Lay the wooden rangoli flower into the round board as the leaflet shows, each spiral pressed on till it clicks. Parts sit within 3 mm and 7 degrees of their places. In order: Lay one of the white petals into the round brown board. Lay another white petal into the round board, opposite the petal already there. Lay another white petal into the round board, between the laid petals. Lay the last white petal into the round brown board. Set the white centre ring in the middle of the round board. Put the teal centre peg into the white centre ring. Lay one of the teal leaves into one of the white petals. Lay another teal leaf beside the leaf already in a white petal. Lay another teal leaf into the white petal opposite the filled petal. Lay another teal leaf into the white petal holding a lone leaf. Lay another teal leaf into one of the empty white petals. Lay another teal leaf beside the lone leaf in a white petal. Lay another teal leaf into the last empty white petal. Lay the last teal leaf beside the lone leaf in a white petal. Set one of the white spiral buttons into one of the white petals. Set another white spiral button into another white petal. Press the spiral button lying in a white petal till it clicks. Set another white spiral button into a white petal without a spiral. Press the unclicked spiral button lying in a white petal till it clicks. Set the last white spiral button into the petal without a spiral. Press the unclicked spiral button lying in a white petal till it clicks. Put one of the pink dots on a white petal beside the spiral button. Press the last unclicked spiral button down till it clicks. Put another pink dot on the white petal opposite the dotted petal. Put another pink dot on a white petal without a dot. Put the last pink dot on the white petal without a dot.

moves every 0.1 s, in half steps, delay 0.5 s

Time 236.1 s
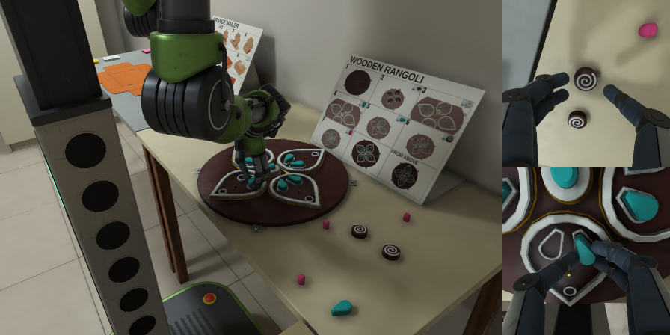C532 R495641458499600497567498426015t500483646i512515647m488516647e478551373 L461640582500600500582500443042t500530645i512471647m488471647e430547516

Rt500503499i500498500m500497499
Rt500501500i500500501m500500501
Rt500498500i500502500m500502500
Rt500497500i500503500m500503500
Rt500496500i500505500m500504499
hold
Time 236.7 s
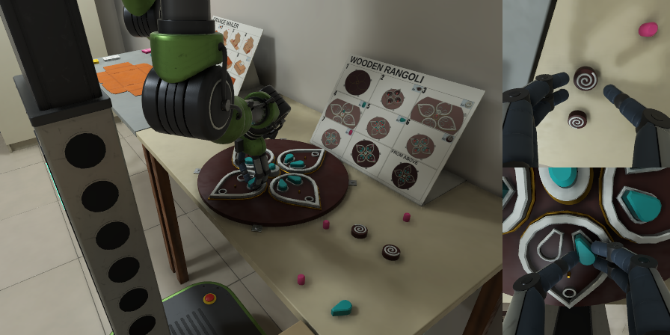C532 R495642458499600497567498426015t500483646i512514646m488516647e478551374 L461640582500600500582500443042t500530645i512471647m488471647e430547516

Rt500499500i500505501
Ri500505501m500502500
R499490497i500506501
R499468497500498500500i500506502
R516452479500488500500
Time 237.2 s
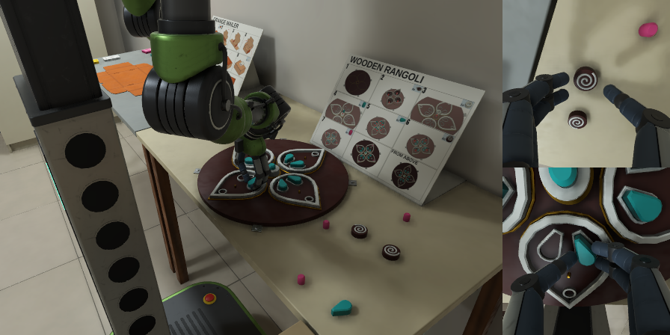C532 R495642458499600497567498426019t500480646i512515645m488518647e478551374 L461640582500600500582500443042t500530645i512471647m488471647e430547516

R541448447500468500500i500500501m500499500
R568460415500446500500i500498500
R583476393500430500500
R585490385500422500500
R583496384500418500500
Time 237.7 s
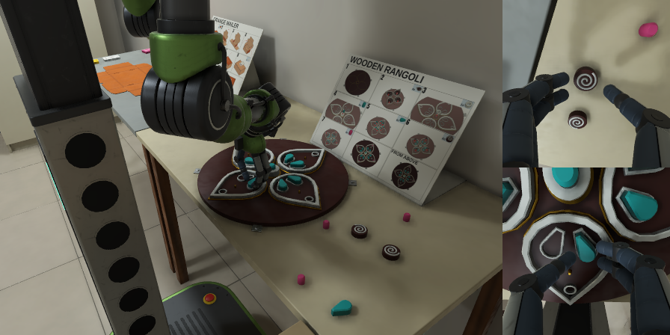C532 R495639458499600497568498427025t500479646i512521647m488521647e478551373 L461640582500600500582500443042t500530645i512471647m488471647e430547516

R575498386500418496500
R567500389501420489500
R556500392502422485500
R549500392499422481500
R545500395496420486500
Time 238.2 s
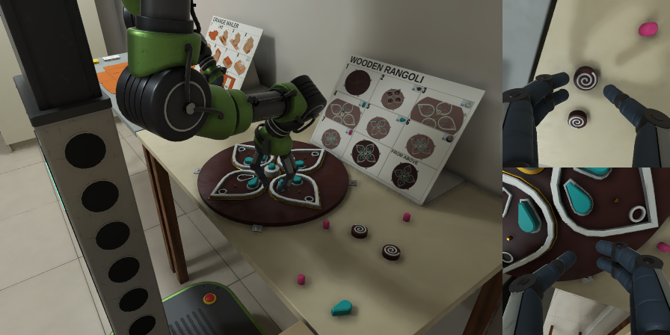C532 R511633438501600498593498464024t500479646i512520647m488520647e469550375 L461640582500600500582500443042t500530645i512471647m488471647e430547516

R544500394492420493500
R542500393488422505500
R540500387485424515500
R540500380487426515500
R538500370490424510500
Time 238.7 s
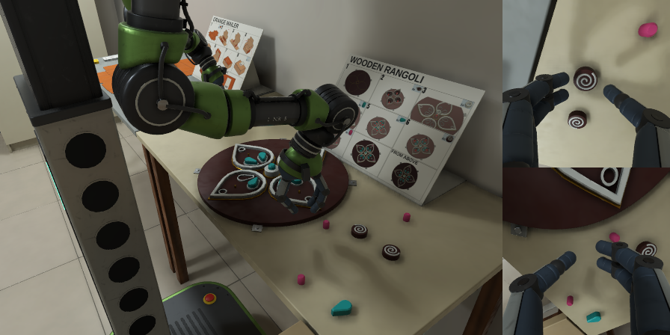C532 R526633415510599504597489524024t500479646i512520647m488520647e463550381 L461640582500600500582500443042t500530645i512471647m488471647e430547516

R531502359493426505500
R523508352495428502500
R511518371496436500500
R500534406496450500500
R495536444494468499500
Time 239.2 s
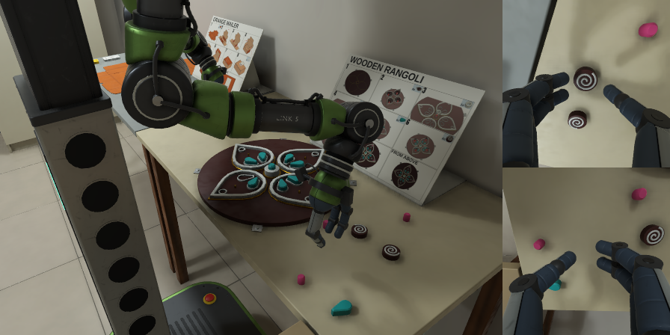C532 R535633391502600503567497574024t500479646i512520647m488520647e464550388 L461640582500600500582500443042t500530645i512471647m488471647e430547516

R497524473
R499510490497494498500
hold
R499500497500498500500
R499500497
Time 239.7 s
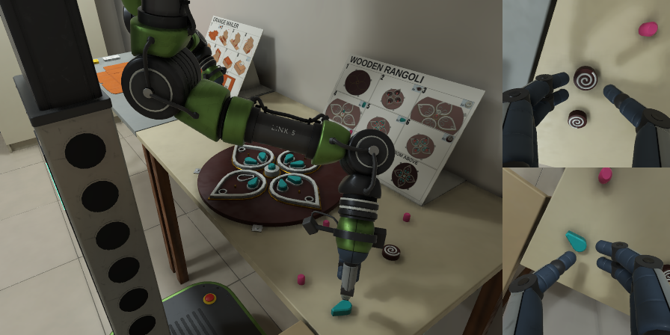C532 R538637364499600502526498597024t500479646i512520647m488520647e464550396 L461640582500600500582500443042t500530645i512471647m488471647e430547516

hold
hold
R498510499500502500500t500498500i500502500m500502500
R498520499500504500500
R498528499501506498500
